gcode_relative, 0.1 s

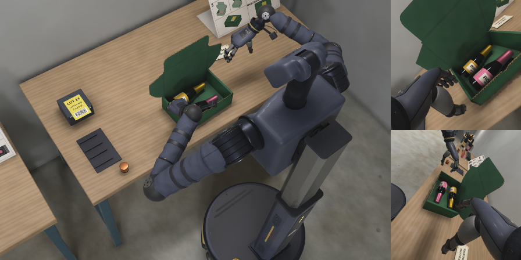R 518 -219 980, 0 3 -100, 20 98 3, 96, tips 15 -12 123, 24 106 124, 6 106 125, -10 40 66, -22 39 60. L 446 148 909, 8 -1 -100, -98 18 -8, 59, tips 15 -10 124, 21 -83 126, 4 -84 125, -13 -84 122, -28 -86 109. Base. Camera -376 770 2502, 39 -34 -86, -60 -80 4

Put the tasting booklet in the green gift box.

T2 G91 G1 X0.0 Y0.0 Z0.0 A0.0 B0.0 C0.0 S58.4
M100 (base) -0.6 0.0 0.0
